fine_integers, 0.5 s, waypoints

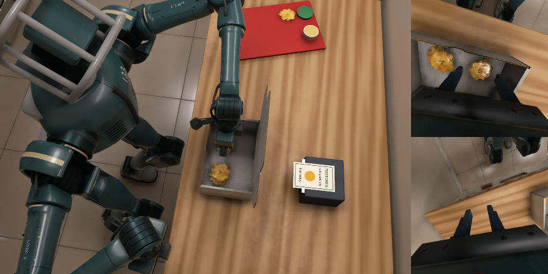R 331 -330 170, 1 0 -100, 0 100 0, 35. L 406 45 48, 0 0 -100, -15 99 1, 73. Base. Camera 478 -412 1098, -11 39 -91, 96 28 0
33069,-32959,17018,-23,31325,0,3471,40571,4513,4778,2344,-31304,-76,7340,0,0,0

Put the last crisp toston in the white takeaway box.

33063,-32959,17019,-23,31324,0,3471,40379,10542,12366,3473,-31311,-71,7340,-8,-22,0
